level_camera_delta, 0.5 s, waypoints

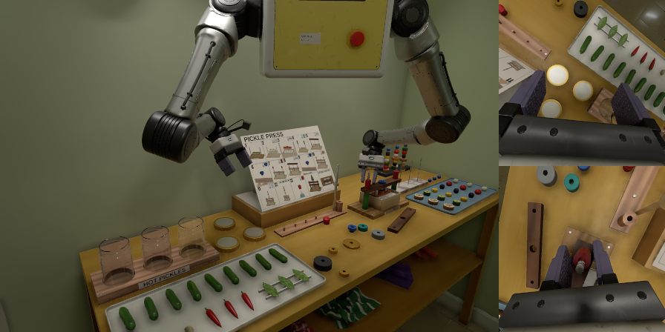R 487 448 1198, -22 87 -45, -90 0 44, 31. L -35 315 966, 52 79 -32, -50 -2 -86, 94. Base. Camera 594, 0 31 95, 100 0 0

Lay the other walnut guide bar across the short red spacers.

R507439496501501499522 B500500500
